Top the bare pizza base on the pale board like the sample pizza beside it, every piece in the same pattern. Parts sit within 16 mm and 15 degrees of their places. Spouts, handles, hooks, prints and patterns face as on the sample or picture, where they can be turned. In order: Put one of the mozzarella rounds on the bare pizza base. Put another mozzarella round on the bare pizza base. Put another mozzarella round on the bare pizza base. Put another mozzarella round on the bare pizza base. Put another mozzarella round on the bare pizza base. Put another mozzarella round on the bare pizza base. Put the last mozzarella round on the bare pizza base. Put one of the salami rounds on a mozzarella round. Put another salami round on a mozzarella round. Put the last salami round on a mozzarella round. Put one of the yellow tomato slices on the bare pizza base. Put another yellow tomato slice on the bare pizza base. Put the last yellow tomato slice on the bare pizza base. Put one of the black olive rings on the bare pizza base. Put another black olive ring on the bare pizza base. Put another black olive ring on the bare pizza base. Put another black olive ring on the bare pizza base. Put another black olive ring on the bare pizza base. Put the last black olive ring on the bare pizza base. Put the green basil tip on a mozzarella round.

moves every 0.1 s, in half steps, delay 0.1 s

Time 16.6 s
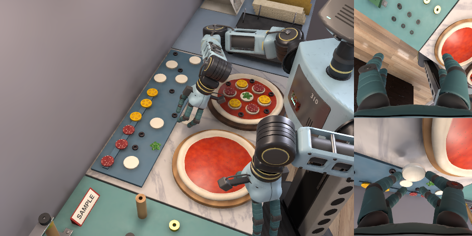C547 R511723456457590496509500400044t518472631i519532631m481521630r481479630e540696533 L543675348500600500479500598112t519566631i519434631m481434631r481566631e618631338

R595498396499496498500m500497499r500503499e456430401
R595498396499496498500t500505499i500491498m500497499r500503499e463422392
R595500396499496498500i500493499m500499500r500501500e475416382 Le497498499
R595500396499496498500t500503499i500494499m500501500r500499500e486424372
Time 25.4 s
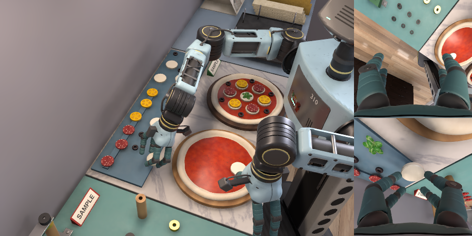C547 R485723415460590483539500408043t518470631i519530631m481523630r481476630e530675497 L543675348500600500479500598112t519566631i519434631m481434631r481566631e618632338

R634498478
R625500479r500501500
R612502481t500506499
R590510486
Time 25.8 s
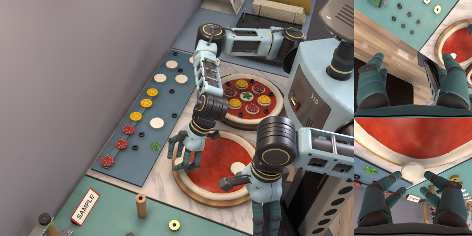C547 R507722411460590483539500408043t519470631i519529631m481523630r481477629e530673497 L543675347500600500479500598112t519566631i519434631m481434631r481566631e618631338

R568520489
R544530494
R527534498t499504499i500493499m500501500r500499500
R513530500
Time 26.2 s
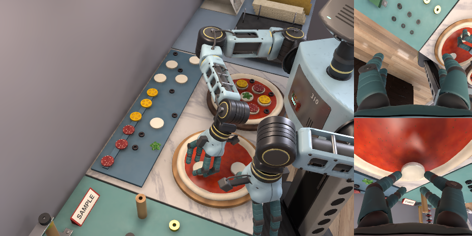C547 R519725408461590483539500408042t519471631i519530631m481523630r481477630e531674493 L543675347500600500479500598112t519566631i519434631m481434631r481566631e618631338

R507524502
Rt500504499
hold
R501500502
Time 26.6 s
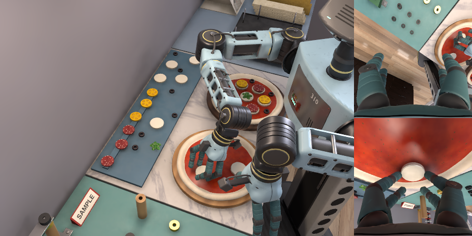C547 R521730408461591483539500408043t518471631i519530631m481523630r481477630e530677493 L543675348500600500479500598112t519566631i519434631m481434631r481566631e618631338

hold
Rt500505499
Ri500492499m500499500r500501500
R501494502t500503500i500496500
R501488502t500499500i500499500m500501500r500499500
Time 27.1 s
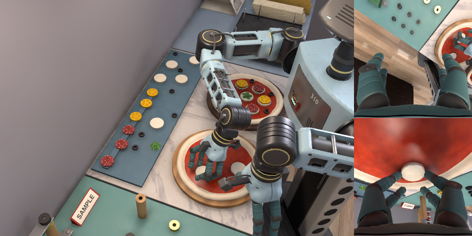C547 R520730408461591483539500408043t518471631i519530631m481523630r481477630e531677493 L543675347500600500479500598112t519566631i519434631m481434631r481566631e618631338

R501480504t500497500i500502500m500503500r500497500
R501472504t500495500i500504500m500505500r500495500
R495468512t500493500i500508500m500511501r500489501
R487466525t500496500i500505500m500510501r500490501
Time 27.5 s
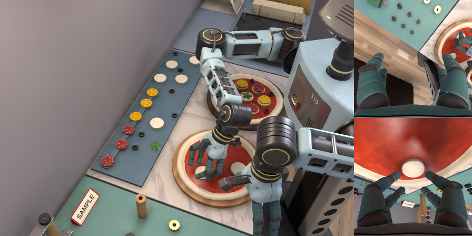C547 R520727408461591483539500408049t518467631i519533631m481526630r481474630e531676493 L543675347500600500479500598112t519566631i519434631m481434631r481566631e618631338

R469472548t500498500m500508501r500492501e498482547
R453482570
R437492592r500497500
R429496605m500502500
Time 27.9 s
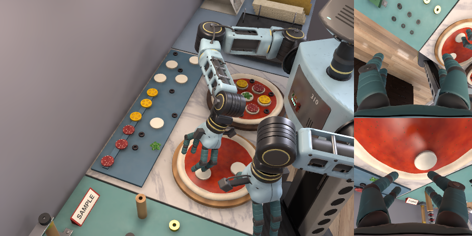C547 R515723416461590483539499408056t518464631i519536631m481535631r481465631e530673500 L543675347500600500479500598112t519566631i519434631m481434631r481566631e618631338

R423498613
R422500617m500501500
R420500618
R420500618e530506593
